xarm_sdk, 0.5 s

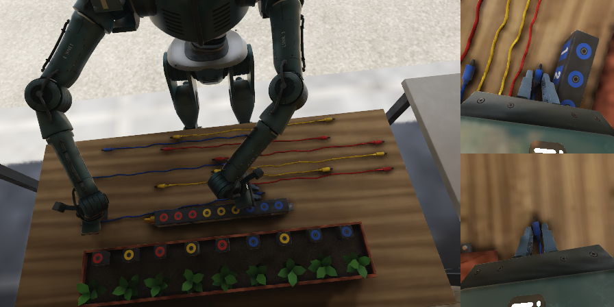R 560 -432 838, 5 -50 -86, -100 -10 0, 19. L 514 125 836, -7 50 -86, 99 12 -1, 19. Base. Camera 748 55 1729, -40 0 -92, 9 100 -4
right.set_servo_cartesian([559.9, -432.2, 838.3, -179.7, -30.1, -84.6])
right.set_gripper_position(151)
left.set_servo_cartesian([514.1, 125.2, 835.5, -179.1, -30.5, 96.3])
left.set_gripper_position(150)
base.move(0.0, 0.0, 0.0)

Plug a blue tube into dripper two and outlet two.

right.set_servo_cartesian([560.8, -432.0, 834.2, -179.7, -30.1, -84.6])
left.set_servo_cartesian([513.6, 125.0, 833.6, -179.1, -30.4, 96.2])
left.set_gripper_position(151)
